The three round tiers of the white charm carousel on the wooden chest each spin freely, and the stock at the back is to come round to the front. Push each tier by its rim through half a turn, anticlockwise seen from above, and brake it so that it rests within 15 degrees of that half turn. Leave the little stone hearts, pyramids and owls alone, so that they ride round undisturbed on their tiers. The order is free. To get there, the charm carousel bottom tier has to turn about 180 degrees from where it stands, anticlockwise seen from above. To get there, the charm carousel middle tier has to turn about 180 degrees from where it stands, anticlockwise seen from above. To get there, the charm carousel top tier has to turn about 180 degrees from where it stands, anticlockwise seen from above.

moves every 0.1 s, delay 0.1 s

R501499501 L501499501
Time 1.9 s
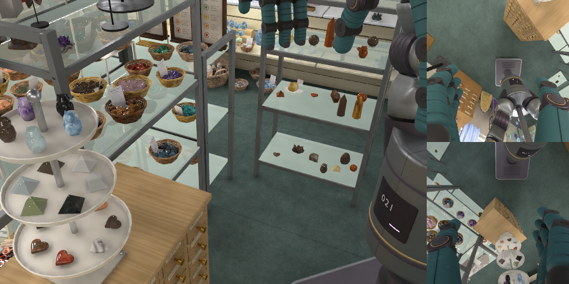C535 R527581491500600499531500405202t500381732i537616735m500616735r463616735e620503553 L560563384500600500469500595202t500620732i537383734m500383734r463383734e669503388

R500500499
R498501496498501501500
R493507488495503503500 L502498500
R486514479491505505500
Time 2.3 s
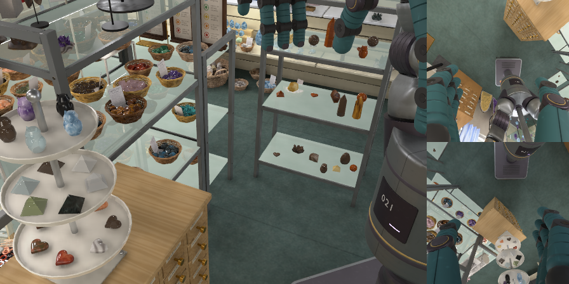C535 R526582489499600498530498405202t500381732i537616735m500616735r463616735e619503553 L560564384500600500468500595202t500620732i537383734m500383734r463383734e669503388

R481519471488507506500
R477522466486508507500
R475524464485508507500
R476524464484508508500
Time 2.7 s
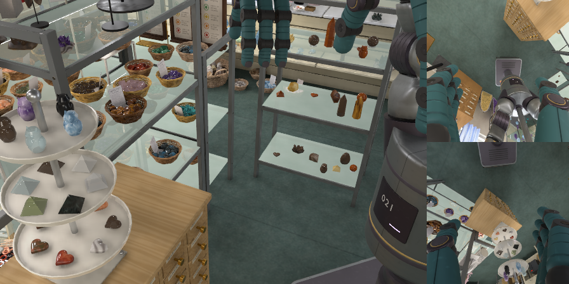C535 R516591476490598482520485403202t500381732i537616735m500616735r463616735e618504553 L560563383500600500468500595202t500620732i537383734m500383734r463383734e669503388

R476523464484508508500
R477522465483509508500
R477523464483509508500
R477523465483509509500
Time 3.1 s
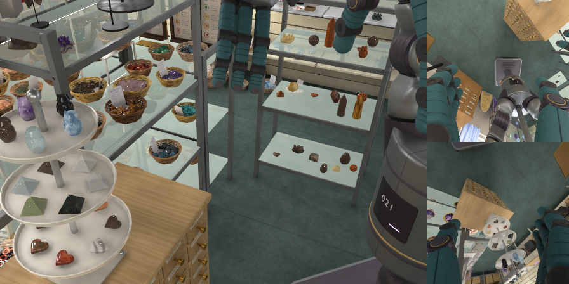C535 R506600462481592467511468406202t500381732i537616735m500616735r463616735e614505553 L560563383500600500468500595202t500620732i537383734m500383734r463383734e669503388

R477523465483508509500
R478522466483509508500
R478523467483509508500
R479523467483509508500
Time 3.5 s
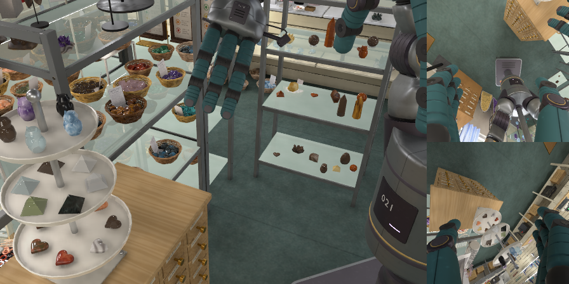C535 R494611444465579449501446416202t500381732i537616735m500616735r463616735e609506553 L560563383500600500468500595202t500620732i537383734m500383734r463383734e669503388

R480523468483509508500
R480522469483509507500
R480521469484510507500
R481521469484510507500
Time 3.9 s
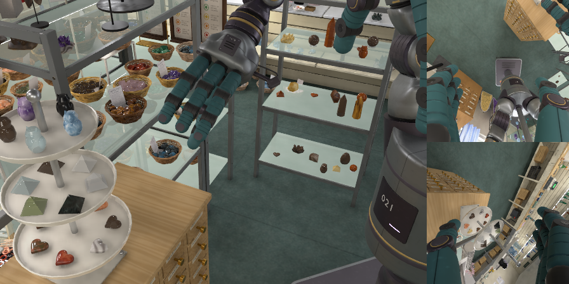C535 R483621430451562439496428431202t500381732i537616735m500616735r463616735e596510552 L560563383500600500468500595202t500620732i537383734m500383734r463383734e669503388

R483522468484510508500
R482522470484510508500
R483522471485510507500e442536482
R484521471485511507500e442540476
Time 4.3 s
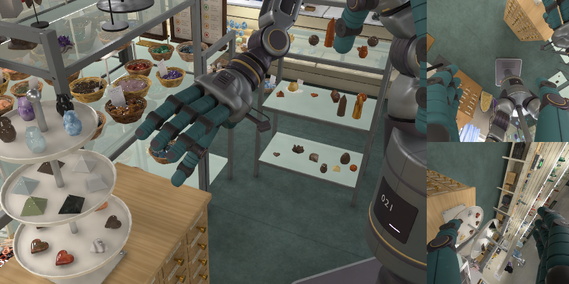C535 R474630417436542436494414449202t500381732i537617735m500617735r463617735e575521549 L560563383500600500468500595202t500620732i537383734m500383734r463383734e669503388

R485520471486511507500e442546472
R484521473486512507500e444549465
R484520474486512507500e450549456
R486520474487512507500e457549447
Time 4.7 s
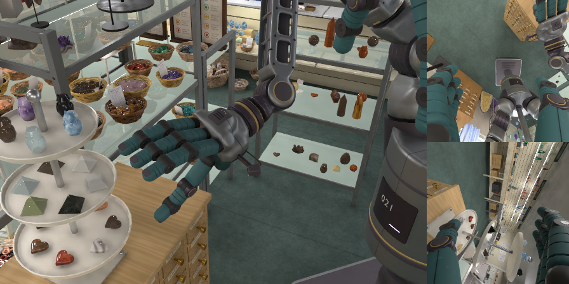C535 R465639406423523441495405469202t500381732i537617735m500617735r463617735e553538538 L560563383500600500468500595202t500620732i537383734m500383734r463383734e670503388

R486520475487513507500
R486519475488514507500
R484520477488514508500
R483519478489514509500
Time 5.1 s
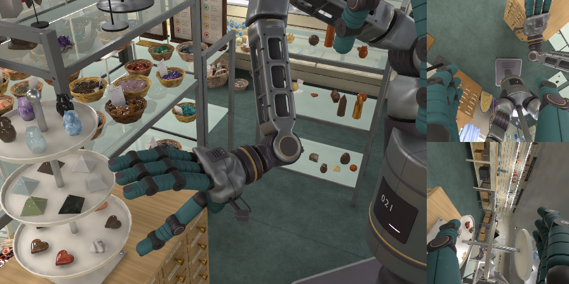C535 R459646397413508451499401486202t500381732i537617735m500617735r463617735e536559517 L560563383500600500468500595202t500620732i537383734m500383734r463383734e670503388

R483520480490514510500
R483519481491514511500
R484517484493513510500
R486514488495511509500
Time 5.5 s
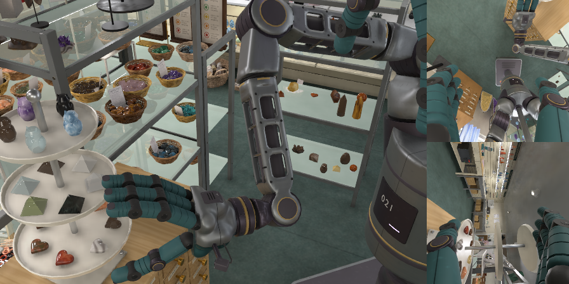C535 R449655388405488473512401501202t500381732i537617735m500617735r463617735e529585495 L560563383500600500468500595202t500620732i537383734m500383734r463383734e670503388

R491509493496507507500
R496505497498504504500 L501498503
R499500500
hold
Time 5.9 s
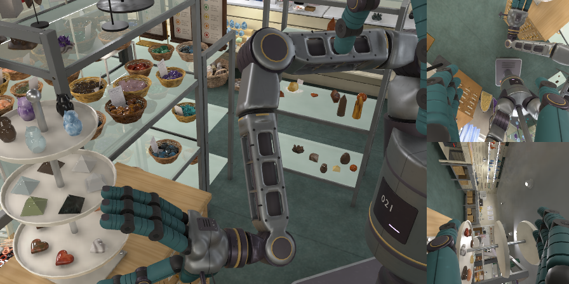C535 R445659386404479483521402504202t500381732i537617735m500617735r463617735e529600482 L560563383500600500468500595202t500620732i537383734m500383734r463383734e670503388

R501498501
hold
hold
R501498501
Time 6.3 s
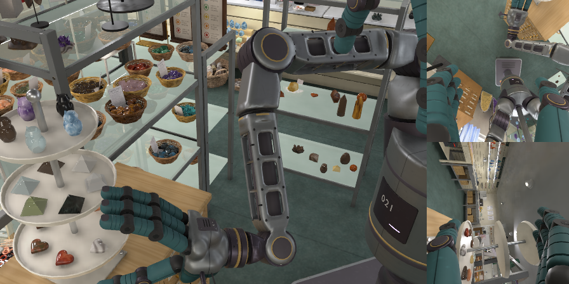C535 R445659385404479483521402503202t500381732i537617735m500617735r463617735e529600481 L560563383500600500468500595202t500620732i537383734m500383734r463383734e670503388

hold
R502496502
Re499503502
R501497502
hold
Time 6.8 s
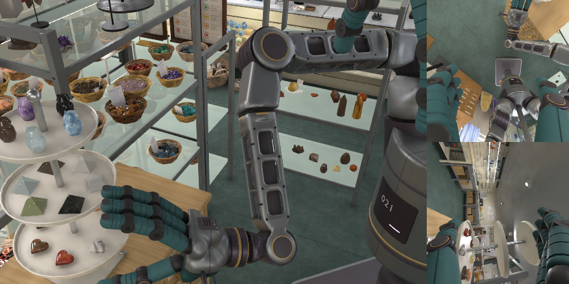C535 R446658386404479483520402503202t500381732i537617735m500617735r463617735e529600482 L560563383500600500469500595202t500620732i537383734m500383734r463383734e669503388

hold
R497498508
R494499515
R490499520
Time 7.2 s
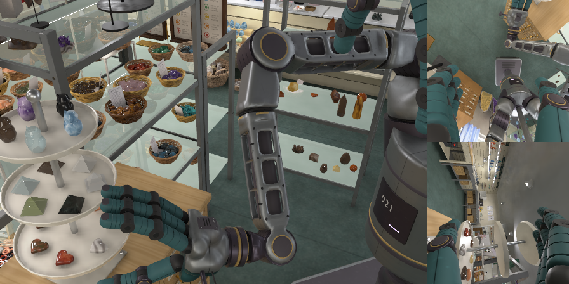C535 R445659386404479483520402503202t500381732i537617735m500617735r463617735e529600483 L560563383500600500469500595202t500620732i537383734m500383734r463383734e669503388

R489499521
R490499518
R493499515
R497498512
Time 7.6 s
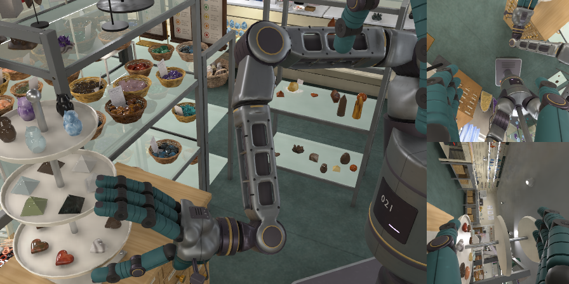C535 R441659393404479483521402504202t500381732i537617735m500617735r463617735e527598488 L560563383500600500468500595202t500620732i537383734m500383734r463383734e670503388

R500497512500500500500
R505498516501499501500
R512498521501498501500e497496515 L501498503
R519499530502497501500e496493523
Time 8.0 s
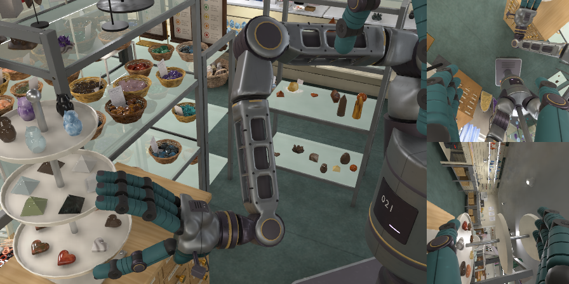C535 R442659397404480480519402506202t500380732i537617735m500617735r463617735e527596493 L561563383500600500468500595202t500620732i537383734m500383734r463383734e670503388

R522498538502496502500
R521499545502495503500
R517498548502494503500
R512498550501494503500 L500499501
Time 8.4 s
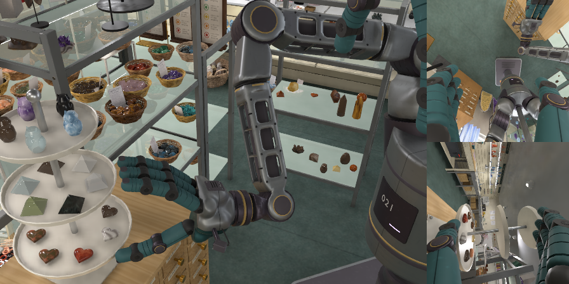C535 R452659411406481473517402507202t500380732i537617735m500617735r463617735e526590506 L561563383500600500469500595202t500620732i537383734m500383734r463383734e670503388

R507498551501494503500
R500498551500494503500
R494498551500494503500
R488498550500494502500
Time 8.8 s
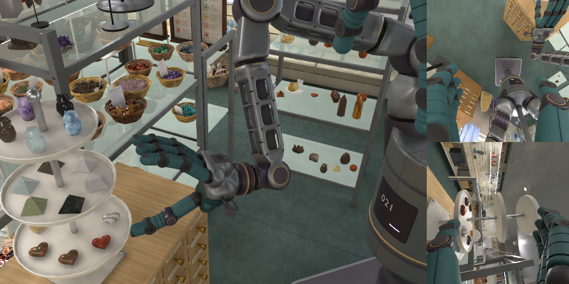C535 R456659428409481464517402508202t500380732i537617735m500617735r463617735e527582522 L560564383500600500469500595202t500620732i537383734m500383734r463383734e669503388

R482498548500493501500e507492540
R476498544500493501500
R470498542500493501500t500501501
R465497536500493501500
